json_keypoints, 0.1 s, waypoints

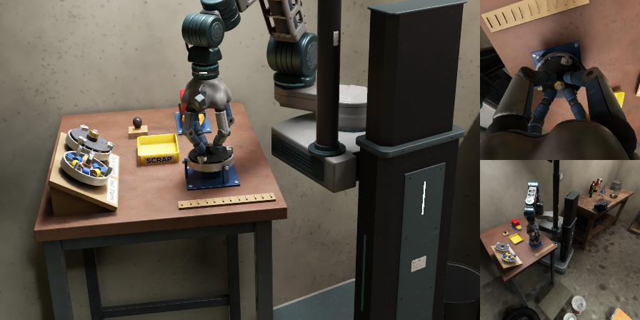R 30 428 87, 0 0 -100, 98 18 0, 25, tips 0 -22 157, 22 0 158, 0 22 157, -22 0 157. Base. Camera -1363 1110 714, 81 -44 -40, -49 -87 -3
{"arm": {"points": [30.2, 427.8, 206.9, 7.9, 423.5, 86.8, 52.7, 431.6, 86.9], "thumb": [0.0, -22.2, 157.2], "index": [22.2, 0.0, 157.7], "middle": [0.0, 22.3, 157.5], "ring": [-22.3, 0.0, 157.0]}, "base": [0.0, 0.0, 0.000]}

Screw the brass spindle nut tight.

{"arm": {"points": [29.8, 428.3, 206.5, 15.3, 410.9, 86.5, 44.8, 445.4, 86.5], "thumb": [0.0, -22.3, 157.2], "index": [21.8, 0.0, 157.7], "middle": [0.0, 21.8, 157.5], "ring": [-22.5, 0.0, 157.0]}}
